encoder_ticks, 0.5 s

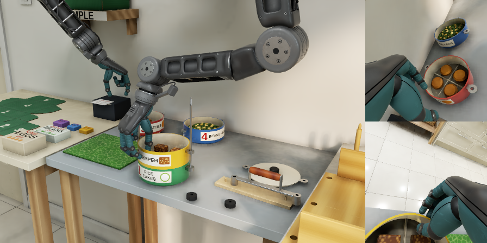R joints 3 18 -93 99 25 -71 -68, -14 27 856, 21 -11 -97, -88 41 -23, 16, tips 15 31 124, 24 63 125, 6 63 125, -10 40 66. L joints 13 79 -74 101 -24 4 73, 300 379 903, 0 0 -100, -71 71 0, 28, tips 15 -17 124, 15 -77 126, 7 -43 74, -10 -41 66. Torso joints 605. Base. Camera -814 -603 1294, 80 50 -33, 53 -85 0
2085,2258,992,3170,2328,1243,1269,16,15,31,124,24,63,125,6,63,125,-10,40,66,2200,2947,1203,3192,1772,2098,2882,28,15,-17,124,15,-77,126,7,-43,74,-10,-41,66,605,0,0,2048

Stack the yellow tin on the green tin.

2168,2300,1068,3263,2479,1169,1209,16,15,31,124,24,63,125,6,63,125,-10,40,66,2198,2948,1204,3192,1772,2098,2882,28,15,-17,124,15,-76,126,7,-43,74,-10,-41,66,605,0,0,2048
